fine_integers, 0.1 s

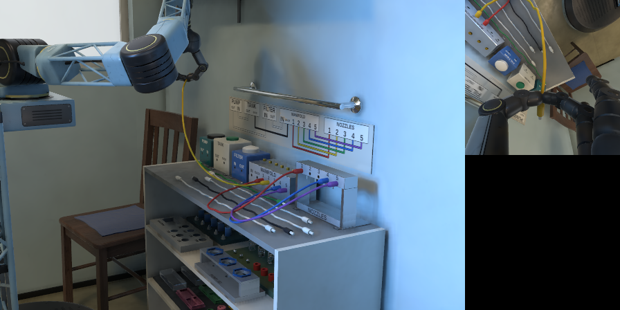R 571 -59 355, 20 21 -96, -75 66 -1, 0, tips 0 -11 157, 30 91 178, 0 7 160, -30 91 178. Camera -269 -1702 491, 52 83 -21, 85 -53 0
57140,-5912,35507,-11841,26122,1587,0,0,-1090,15747,3034,9107,17781,0,682,16022,-3034,9075,17762

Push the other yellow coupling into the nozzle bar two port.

57158,-5977,35534,-11797,26158,1568,0,0,-274,15228,3034,9174,17772,0,-808,15109,-3034,9199,17754
